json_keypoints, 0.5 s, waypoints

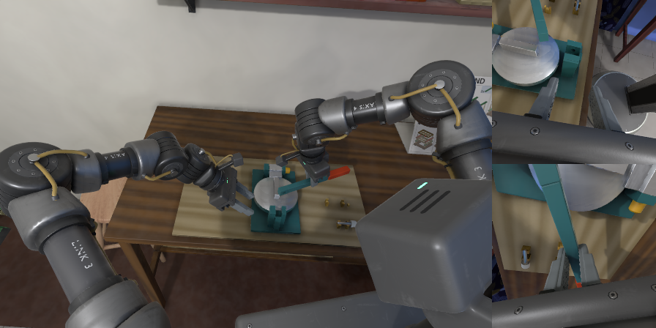R 552 -128 119, 5 -24 -97, 97 23 0, 15. L 485 80 136, -15 -69 -71, -98 21 0, 44. Base. Camera 33 199 806, 66 -15 -74, -18 -98 4
{"right": {"points": [545.7, -99.3, 235.8, 535.2, -131.7, 119.4, 569.3, -123.7, 119.4]}, "left": {"points": [503.1, 162.8, 221.2, 453.7, 86.8, 136.3, 516.2, 73.3, 136.1]}, "base": [0.0, 0.0, 0.000]}

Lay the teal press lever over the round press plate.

{"right": {"points": [541.5, -50.6, 246.7, 557.8, -76.5, 130.2, 570.2, -60.8, 130.2]}, "left": {"points": [503.0, 162.5, 221.5, 453.7, 86.6, 136.5, 516.1, 73.0, 136.4]}}
